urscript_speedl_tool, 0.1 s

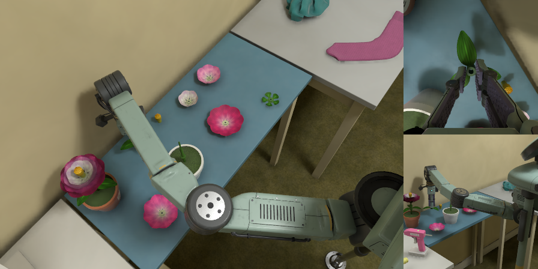R -259 864 474, 0 100 0, -20 0 98, 16. Base. Camera 942, -7 87 48, 100 8 0

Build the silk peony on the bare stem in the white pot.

speedl(in_tool([-0.043, -0.035, -0.226, -0.01, 0.01, 0.52]), a=5)
rq_move(221)
set_base([0.000, 0.000, 0.00])
